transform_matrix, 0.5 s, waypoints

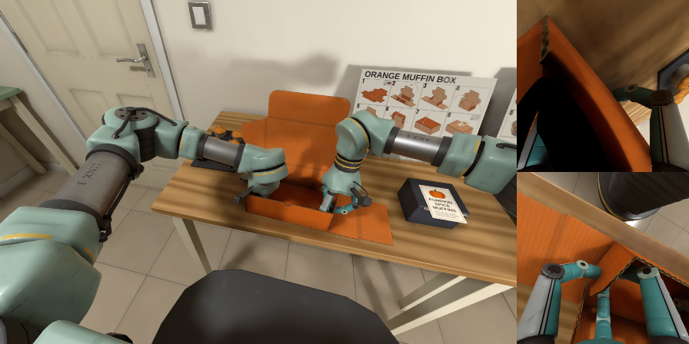R 488 -94 35, -17 1 -98, 6 100 0, 1, tips 0 -11 132, 5 5 132, -5 4 131. L 552 125 10, 48 19 -86, 1 98 22, 11, tips 0 23 136, 5 -1 125, -11 -6 131. Base. Head 14 44. Camera 100 18 523, 70 18 -69, 24 -97 0
right matrix: -0.983 0.058 -0.174 0.488 0.056 0.998 0.012 -0.094 0.175 0.002 -0.985 0.035; gripper: 0.001; thumb: 0.000 -0.011 0.132; index: 0.005 0.005 0.132; middle: -0.005 0.004 0.131
left matrix: -0.879 0.007 0.476 0.552 0.110 0.976 0.188 0.125 -0.463 0.218 -0.859 0.010; gripper: 0.011; thumb: 0.000 0.023 0.136; index: 0.005 -0.001 0.125; middle: -0.011 -0.006 0.131
base: 0.000 0.000 0.000
head: 0.245 0.766

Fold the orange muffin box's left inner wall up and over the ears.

right matrix: -0.984 0.048 -0.174 0.488 0.047 0.999 0.008 -0.095 0.174 0.000 -0.985 0.029; gripper: 0.000; thumb: 0.000 0.000 0.126; index: -0.012 -0.007 0.114; middle: 0.010 -0.005 0.117
left matrix: -0.817 0.055 0.574 0.561 0.128 0.988 0.086 0.129 -0.562 0.144 -0.815 -0.007; gripper: 0.008; thumb: 0.000 0.013 0.130; index: 0.011 -0.006 0.131; middle: -0.010 -0.005 0.130
